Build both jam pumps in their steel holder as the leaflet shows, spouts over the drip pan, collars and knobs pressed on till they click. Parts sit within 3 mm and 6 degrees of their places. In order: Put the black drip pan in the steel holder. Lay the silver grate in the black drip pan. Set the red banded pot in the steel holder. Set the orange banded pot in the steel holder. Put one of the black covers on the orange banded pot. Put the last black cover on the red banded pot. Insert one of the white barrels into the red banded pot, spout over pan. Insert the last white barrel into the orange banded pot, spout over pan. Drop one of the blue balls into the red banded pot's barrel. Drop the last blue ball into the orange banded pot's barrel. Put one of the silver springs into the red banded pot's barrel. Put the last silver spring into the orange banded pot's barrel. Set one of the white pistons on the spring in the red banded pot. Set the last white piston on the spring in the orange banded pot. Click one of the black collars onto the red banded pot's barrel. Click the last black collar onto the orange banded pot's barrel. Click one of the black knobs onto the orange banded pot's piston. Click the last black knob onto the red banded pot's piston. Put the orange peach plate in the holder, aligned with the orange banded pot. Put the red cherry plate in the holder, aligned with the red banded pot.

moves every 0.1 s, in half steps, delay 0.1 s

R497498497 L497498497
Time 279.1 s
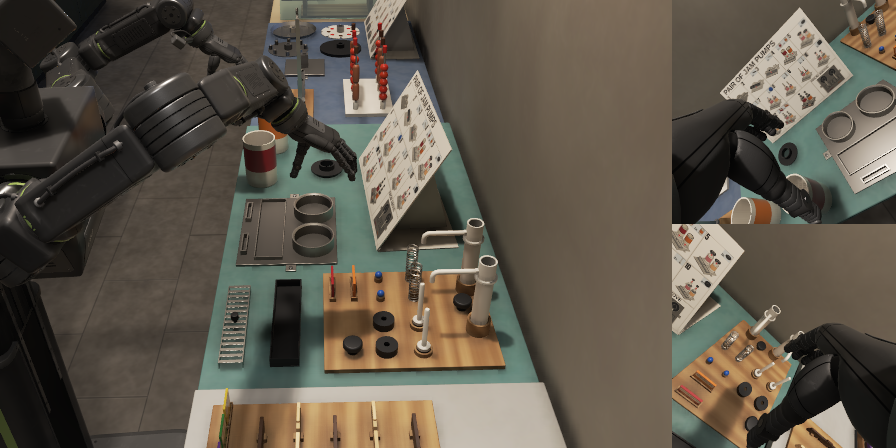C536 R490653503500600500600500509080t513490603i518589604m503590605r489590602l476588586e448591428 L436656601500600500400500492081t513510603i518411604m503410605r489410602l476412586e346646603

R497500497502500501500
R493502499505500504500
R485506503509500511500e502502494
R474510509517500520500e501502490
R463514513527500530500e503504484
R453512521534502540500e505508475
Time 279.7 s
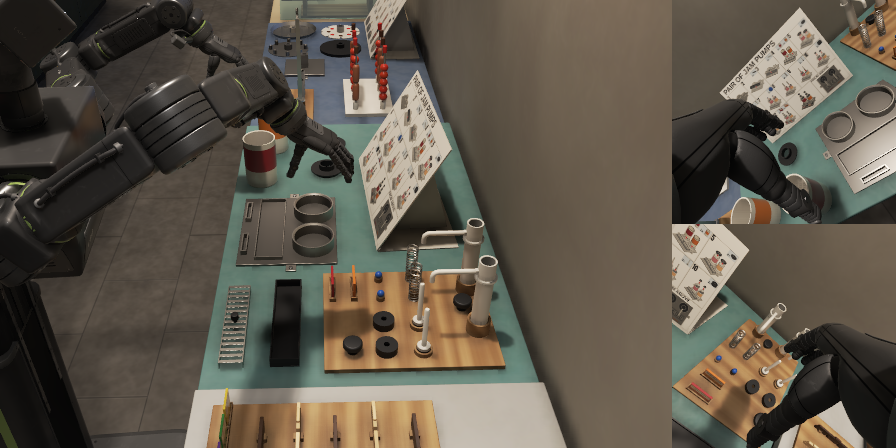C536 R487655504492599506599508509080t513490603i518589604m503590605r489590602l476588586e449591426 L436656601500600499400500492081t513510603i518411604m503410605r489410602l476412586e346646603

R444506526544504548500e506510468
R437496533554508554500e505512463
R435480539566512561500e504514456
R440460543575520566500e503518450
R452436544584528571500e503520444
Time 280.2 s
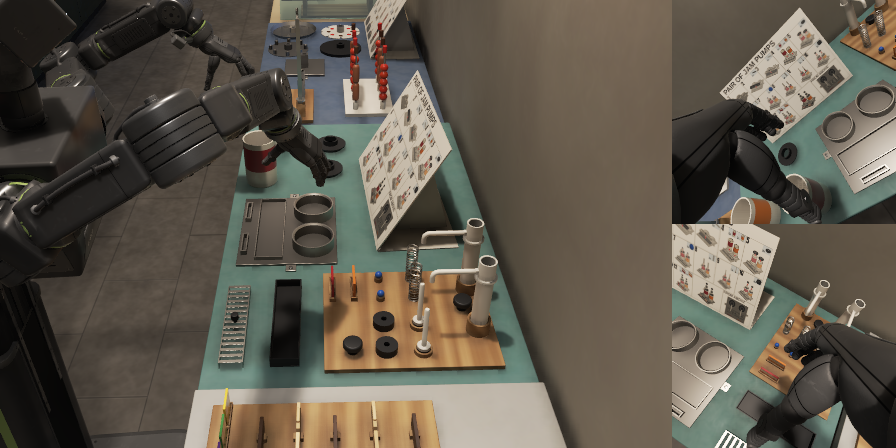C536 R474654513458580542591540513080t513490603i518589604m503590605r489590602l476588586e449593418 L436656601500600499400500492081t513510603i518411604m503410605r489410602l476412586e346646603

R476412537590540574500e504524440
R508390525596552576500e500526435
R544378504597566577500e497530432
R586376473597580580500e494532430
R627386434592592583500
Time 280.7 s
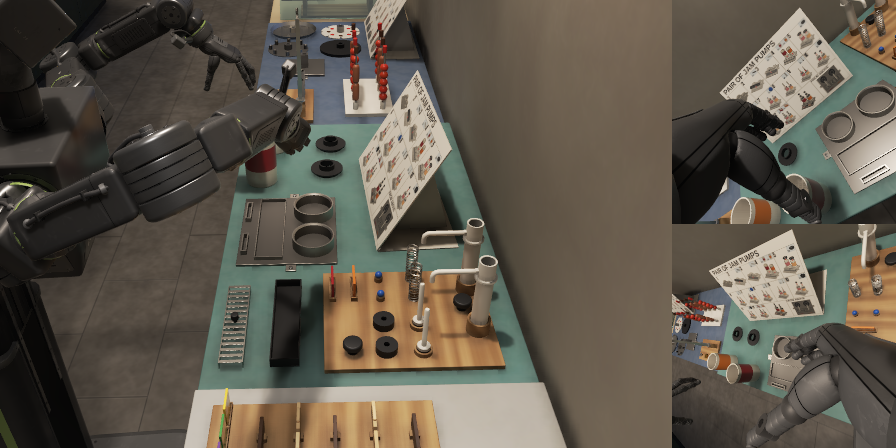C536 R472634521454516587569569523080t513490603i518589604m503590605r489590602l476588586e449597408 L436656601500600499400500492081t513510603i518411604m503410605r489410602l476412586e346646603

R660408392586604587500e484530426
R678434349581612593500e477528425
R682464308576616599500e471524426
R669494276575616603500e466520429
R642520256575614606500e460518429
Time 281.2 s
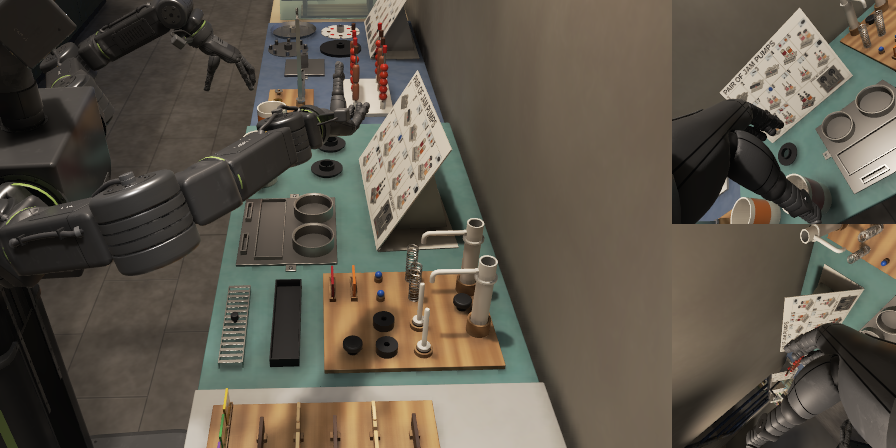C536 R512612493548452573534587535080t513490603i518589604m503590605r489590602l476588586e443603388 L436656601500600499400500492081t513510603i518411604m503410605r489410602l476412586e346646603

R606542249578610609500e456520431
R565560254581602608500
R523576273583594610500
R485584301582586607500
R454584335584576605500e452520449
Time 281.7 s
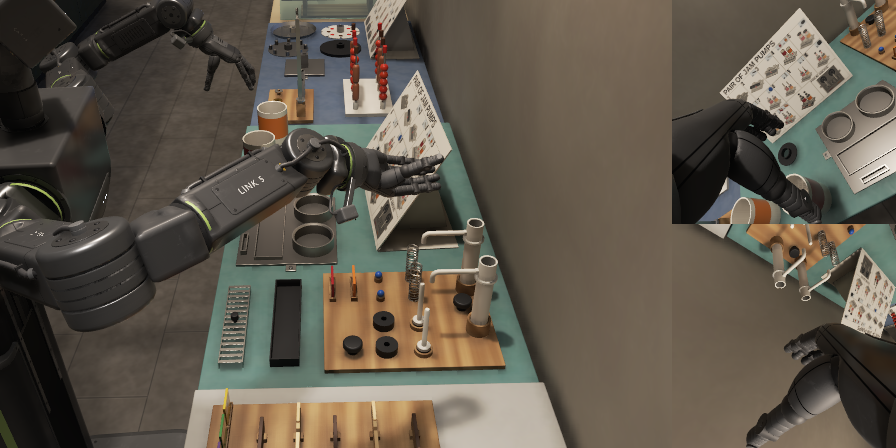C536 R531625439600499493506571570080t513490603i518589604m503590605r489590602l476588586e433608374 L436656601500600499400500492081t513510603i518411604m503410605r489410602l476412586e346646603

R431576371582566601500e451520453
R414564403582556596500e453520457
R404546434580546591500e456522462
R403528457578536585500e460524466
R407508473574526576500e462526470
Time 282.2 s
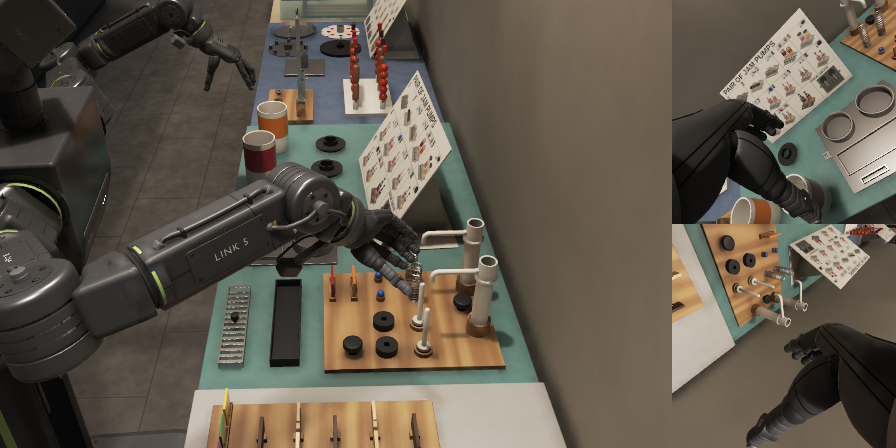C536 R514642415564573477509522597080t513490603i518589604m503590605r489590602l476588586e422613364 L436656601500600499400500492081t513510603i518411604m503410605r489410602l476412586e346646603

R412492486568518568500e467524474
R421480491563512559500e467522477
R429474494555506549500e476520482
R440470494549504541500e476518485
R451470495541502532500
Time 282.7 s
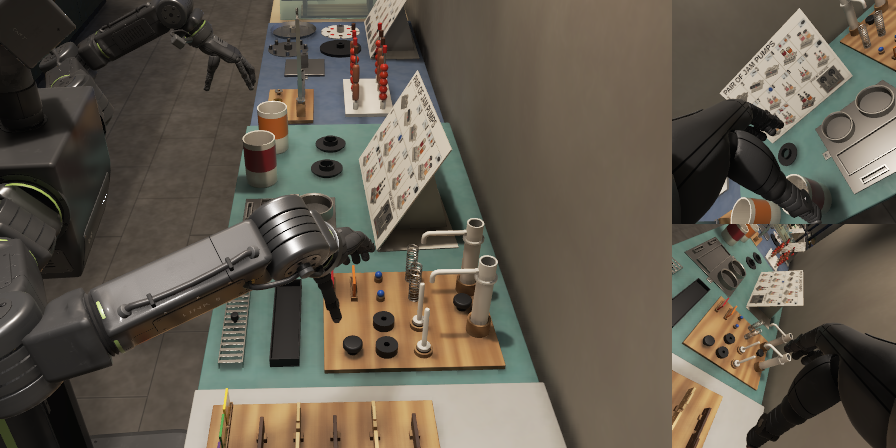C536 R496641413523596514519482596080t513490603i518589604m503590605r489590602l476588586e415618359 L436656601500600499400500492081t513510603i518411604m503410605r489410602l476412586e346646603

R461474496532500524500
R473480498523500517500
R483488499514498512500
hold
hold
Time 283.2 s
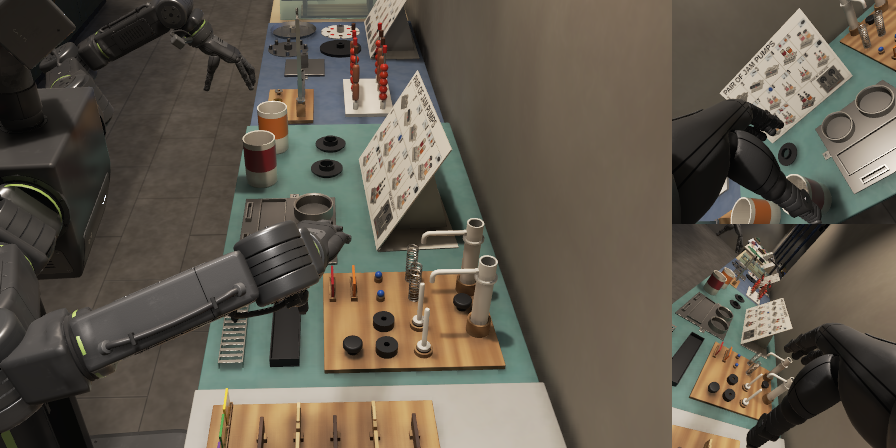C536 R489636413509594533523466591080t513490603i518589604m503590605r489590602l476588586e413620358 L436656601500600500400500492081t513510603i518411604m503410605r489410602l476412586e346646603

hold
hold
hold
R496498499
hold
R496498499
R496498499
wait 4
Li501500500r500511501l500503502
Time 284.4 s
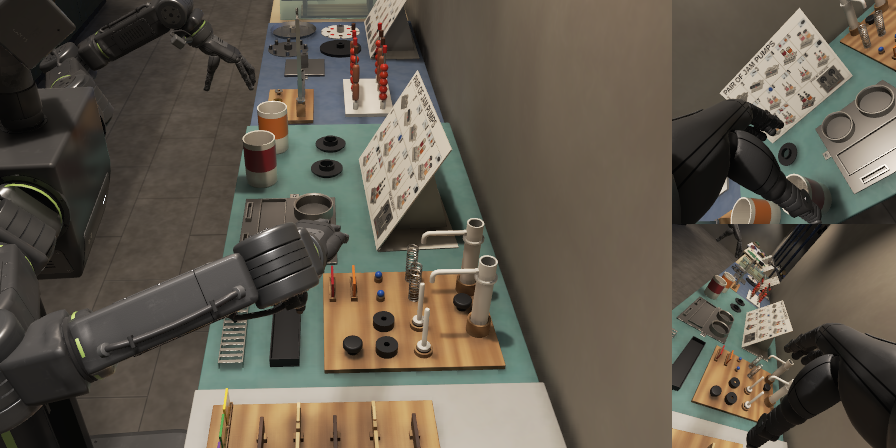C536 R488636413508594533523466591080t513490603i518589604m503590605r489590602l476588586e413620358 L436656601500600500400500492081t513510603i518411604m503410605r489410602l476412586e346646603

Li502500500m501500500r500539494l501520506
Lm502500500r501551474l505547495
Lr502539458l506550470
Lr502517462l504531461
Lr500503480l501507473
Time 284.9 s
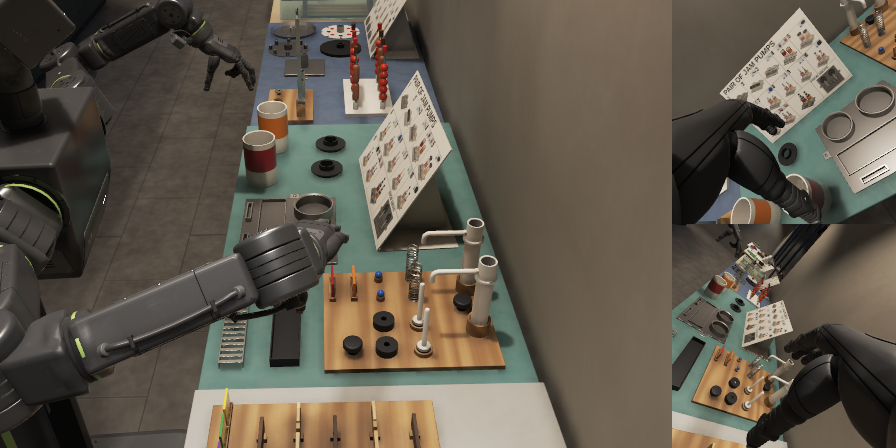C536 R488636413508594533523466591080t513490603i518589604m503590605r489590602l476588586e413620358 L436656601500600500400500492081t513510603i520411604m505410605r491465569l482466570e346646603

Lr500501493l500499489
L498500499t500499500i500503501m500501500r500500497l500499495
L505512491500500497500t500495501i500506501m500505500
L512532479500500494500e498520496
L524558463498502490500t500495501m500505500e501538493
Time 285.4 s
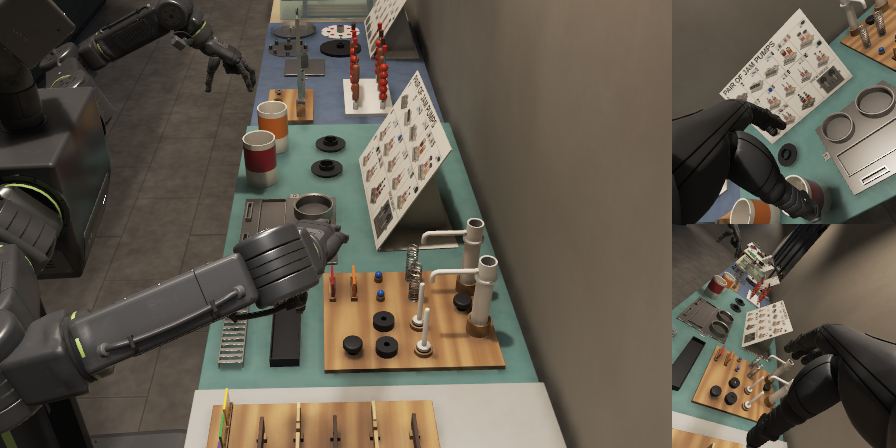C536 R488636413508594533523466591080t513490603i518589604m503590605r489590602l476588586e413620358 L436657600500600499400500492080t513507604i520416605m505414605r491466555l482467550e346646603

L533580449496502486500t500492501i500502500m500502500e502556488
L539596439495502485500t500499500i501500500e502558486
L544602433493502484500t500501500m500501500e506566484
L544604430494502482500i500499500e511566481
L544604427494502482500e513554485
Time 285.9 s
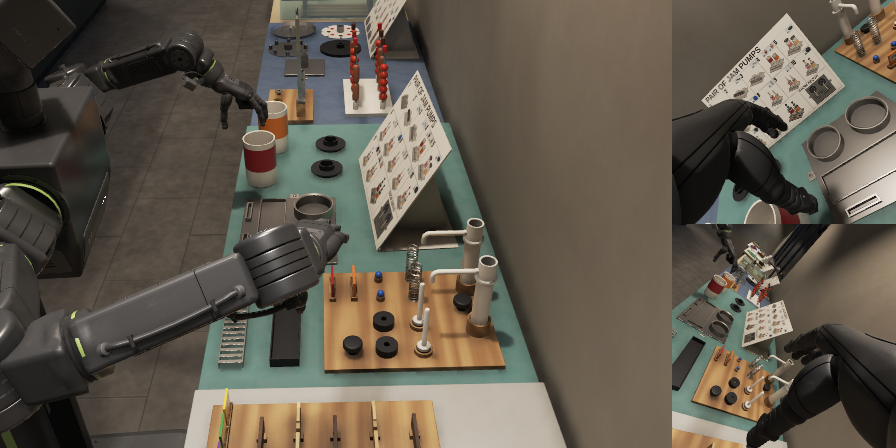C536 R488636413508594533523466591080t513490603i518589604m503590605r489590602l476588586e413620358 L445676589509599496401509493074t513504605i520417605m505417605r491466555l482467550e347656601

L543602421493502484500
L542598417493504486500
L541590409492504488500
L539584402491504492500
L535574394490504494500
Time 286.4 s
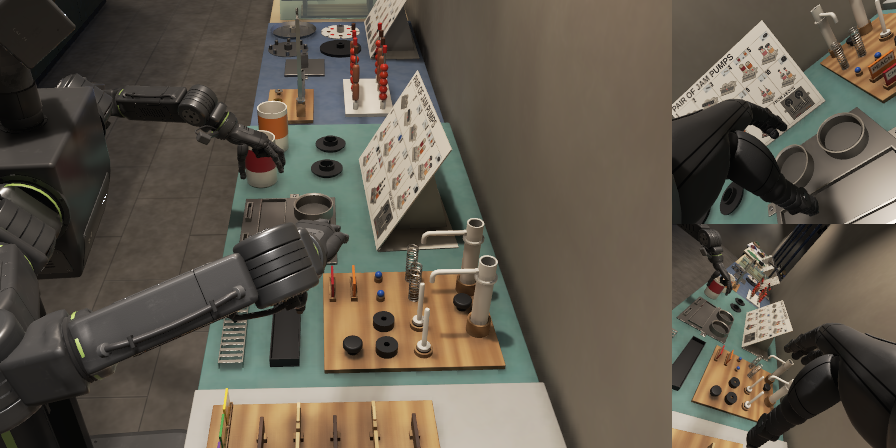C536 R488636413508594533523466591080t513490603i518589604m503590605r489590602l476588586e413620358 L455697571519598492402519494075t513504605i520417605m505417605r491466555l482467550e352664600

L534566389490502499500e570564489
L530556384490502502500
L527548379488502505500
L525538372488504508500
L524532370487504510500e578592430
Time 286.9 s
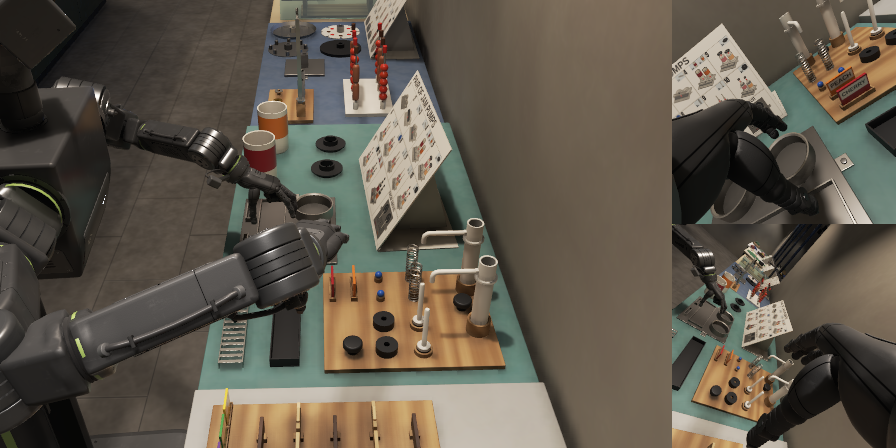C536 R488636413508594533523466591080t513490603i518589604m503590605r489590602l476588586e413620358 L462711544517597484401516494075t513504605i520417605m505417605r491466555l482467550e370683593

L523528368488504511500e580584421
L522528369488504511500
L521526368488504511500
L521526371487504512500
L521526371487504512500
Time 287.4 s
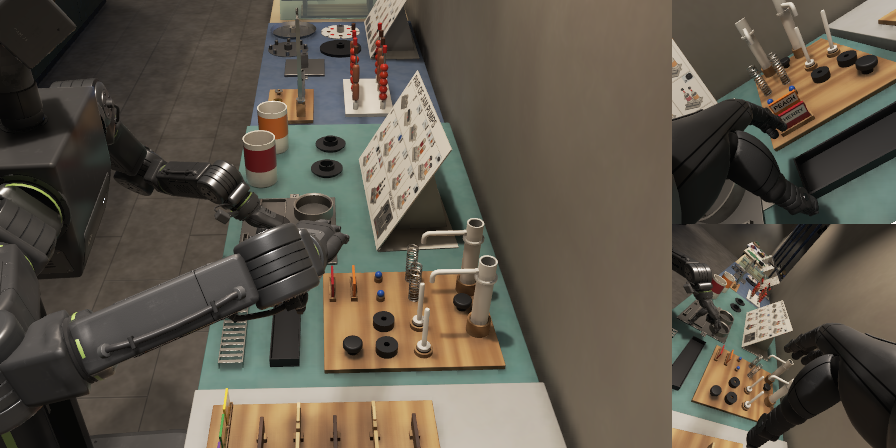C536 R488636413508594533523466591080t513490603i518589604m503590605r489590602l476588586e413620358 L467718515508597475400507496075t513504605i520417605m505417605r491466555l482467550e386700573

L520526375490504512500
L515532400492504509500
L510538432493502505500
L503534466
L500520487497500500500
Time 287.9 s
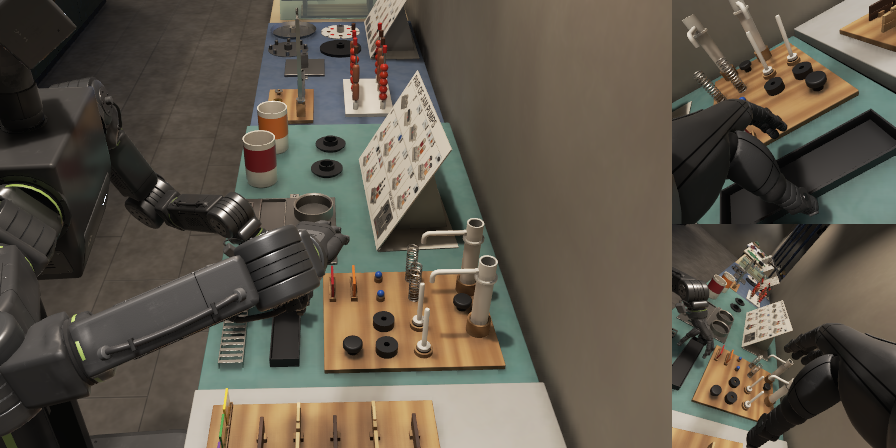C536 R488636413508594533523466591080t513490603i518589604m503590605r489590602l476588586e413620358 L471724496501595470400500498075t513504605i520417605m505417605r491466555l482467550e393706559

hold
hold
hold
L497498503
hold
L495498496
